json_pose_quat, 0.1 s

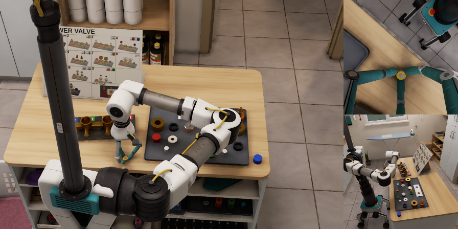R 390 -12 12, 0 0 -100, -34 94 0, 14, tips 0 -13 199, 13 7 199, -11 6 200. Base. Camera -690 -415 1495, 66 14 -74, 21 -98 1
{"arm": {"position": [0.390, -0.012, 0.012], "rotation": [0.000, 0.171, -0.985, 0.001], "gripper": 0.014, "thumb": [0.000, -0.013, 0.199], "index": [0.013, 0.007, 0.199], "middle": [-0.011, 0.006, 0.200]}, "base": [0.000, 0.000, 0.000]}

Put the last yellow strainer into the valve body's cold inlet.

{"arm": {"position": [0.390, -0.011, 0.013], "gripper": 0.000, "thumb": [0.000, -0.003, 0.196], "index": [-0.001, -0.001, 0.194], "middle": [0.003, -0.001, 0.194]}}
